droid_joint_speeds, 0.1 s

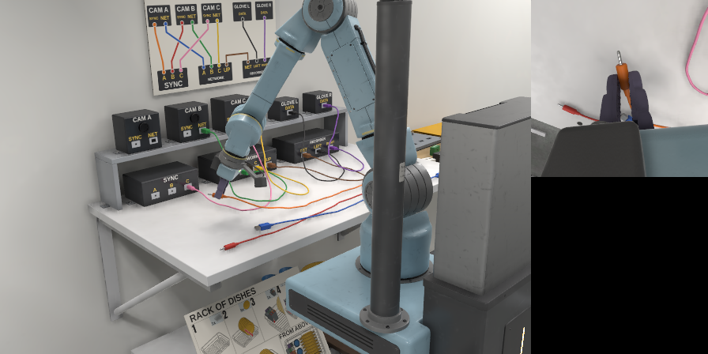R joints 5 23 27 129 -29 9 6, 483 159 947, 34 24 -91, 58 -82 0, 10. Torso joints 506. Base. Camera -604 895 1401, 74 -60 -30, -64 -77 -4

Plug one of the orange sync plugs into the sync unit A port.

[-0.96, 0.04, -0.87, -0.21, -0.51, 0.09, 1.36, 1.00, 0.002, 0.000, 0.000, 0.00]
